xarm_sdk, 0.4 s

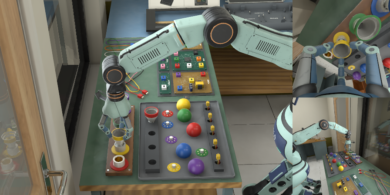R 631 70 93, 1 -1 -100, -96 -29 0, 46, tips 0 -30 146, 27 16 146, -28 16 146. Base. Camera 504 1289 1061, 2 -83 -56, -100 0 -3
arm.set_servo_cartesian([630.8, 69.7, 93.5, -179.8, -0.4, -73.3])
arm.set_gripper_position(277)
arm.move_thumb(0.0, -29.9, 146.3)
arm.move_index(27.2, 16.3, 146.0)
arm.move_middle(-27.7, 15.9, 146.1)
base.move(0.0, 0.0, 0.0)

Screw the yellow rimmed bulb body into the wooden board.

arm.set_servo_cartesian([630.1, 68.5, 93.5, -179.8, -0.4, -55.0])
arm.set_gripper_position(321)
arm.move_thumb(0.0, -34.5, 146.4)
arm.move_index(30.8, 18.4, 146.0)
arm.move_middle(-31.2, 18.2, 146.1)
